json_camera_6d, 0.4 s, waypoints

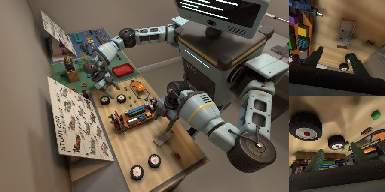R -182 -21 931, 59 67 45, 29 -70 65, 75. L 84 136 728, -26 78 57, 60 59 -54, 75. Base. Camera 742, 4 -68 -73
{"right": {"position": [-0.182, -0.021, 0.931], "rotation": [-0.755, 0.250, 0.606, 0.294, -0.697, 0.654], "gripper": 0.075}, "left": {"position": [0.084, 0.136, 0.728], "rotation": [0.756, -0.199, 0.623, 0.599, 0.593, -0.538], "gripper": 0.075}, "base": [0.000, 0.000, 0.000]}

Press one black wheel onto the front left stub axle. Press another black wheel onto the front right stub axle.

{"right": {"position": [-0.182, -0.021, 0.931], "rotation": [-0.755, 0.250, 0.606, 0.294, -0.698, 0.654], "gripper": 0.075}, "left": {"position": [0.073, 0.257, 0.676], "rotation": [0.611, -0.084, 0.787, 0.685, 0.554, -0.473], "gripper": 0.075}, "base": [0.000, 0.000, 0.000]}
